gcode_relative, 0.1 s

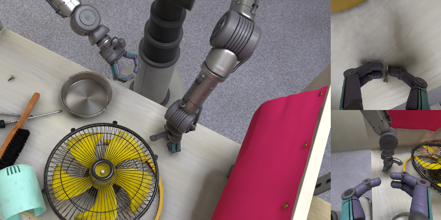R 339 11 175, 26 85 -45, 97 -25 8, 13, tips 0 -13 84, 8 12 85, -8 12 85. L 392 150 -3, 0 0 -100, -79 -62 0, 7, tips 0 9 83, 8 -9 84, -8 -9 84. Camera 778 126 913, -46 -2 -89, -33 93 15

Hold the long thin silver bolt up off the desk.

T1 G91 G1 X0.0 Y0.0 Z0.0 A0.0 B0.0 C0.0 S13.0
T2 G91 G1 X0.0 Y0.0 Z0.0 A0.0 B0.0 C0.0 S1.2
T2 M100 (thumb) 0.0 -1.6 0.0
T2 M100 (index) 0.0 1.6 0.0
T2 M100 (middle) 0.0 1.6 0.0
